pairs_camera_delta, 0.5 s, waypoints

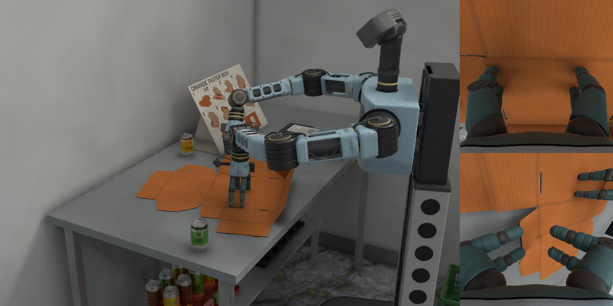R 8 13 2212, -10 99 -12, -17 -14 -98, 33, tips 19 -24 109, 19 25 109, -19 25 109, -19 -24 109. L 34 143 2017, 0 92 38, 19 -38 91, 112, tips 19 66 131, 19 -66 131, -19 -66 131, -19 66 131. Base. Camera 922, 0 -92 -38

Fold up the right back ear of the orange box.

R: position x=+3 y=+12 z=+28 rotation rx=-0.7 ry=+0.0 rz=-0.2 grip=+1 thumb thumb_x=+0 thumb_y=-1 thumb_z=+2 index index_x=+0 index_y=+0 index_z=-1 middle middle_x=+0 middle_y=+0 middle_z=+0 ring ring_x=+0 ring_y=+0 ring_z=+1 | L: position x=+0 y=+10 z=+4 rotation rx=+0.3 ry=+0.2 rz=-0.2 grip=-11 thumb thumb_x=+0 thumb_y=-2 thumb_z=+1 index index_x=+0 index_y=+6 index_z=+2 middle middle_x=+0 middle_y=+12 middle_z=+3 ring ring_x=+0 ring_y=-6 ring_z=+3 | base forward=+0 left=+0 turn_left=+0.0
